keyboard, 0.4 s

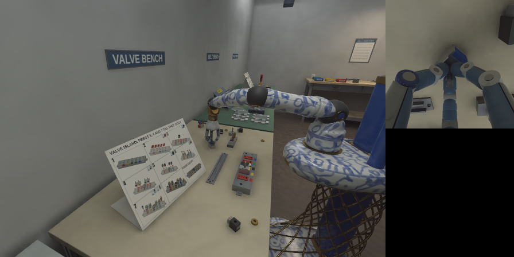R 128 521 1048, 0 100 0, 86 0 51, 5, tips 0 -10 147, 9 5 147, -10 6 147. Base. Camera 565, 0 38 92, 100 -1 0

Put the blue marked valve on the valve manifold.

> d7 r28 s7 q12 x5 index -1 0 -1
